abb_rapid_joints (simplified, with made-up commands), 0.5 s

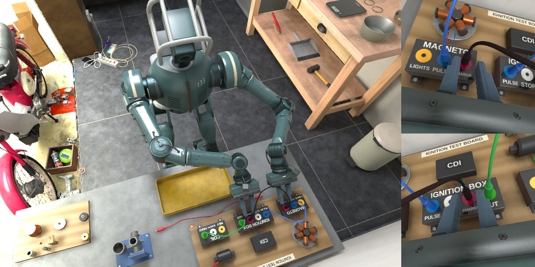R joints 86 -8 -92 61 -145 72 79, 640 110 67, 80 0 -61, 0 -100 1, 24. L joints 53 46 -47 99 -146 66 42, 636 271 64, 79 -1 -61, 0 -100 1, 24. Torso joints 252. Base. Camera 806 -147 1050, -49 15 -86, 28 96 1
T_ROB_R: MoveAbsJ [85.8,-8.3,-91.8,61.4,-144.7,72.3,79.4], v10, fine, tool0;
T_ROB_R: g_MoveTo 24.3;
T_ROB_L: MoveAbsJ [53.4,46.3,-46.9,99.2,-146.2,66.4,42.1], v10, fine, tool0;
T_ROB_L: g_MoveTo 24.1;
Set_torso [252.4];
Set_base [0.0,0.0,0.0];

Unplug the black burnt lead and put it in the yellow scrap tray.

T_ROB_R: MoveAbsJ [83.7,-12.1,-92.4,50.2,-145.1,65.4,75.9], v100, fine, tool0;
T_ROB_L: MoveAbsJ [54.0,43.0,-47.9,91.5,-147.1,61.8,39.4], v80, fine, tool0;
Set_base [-0.1,-0.1,0.0];
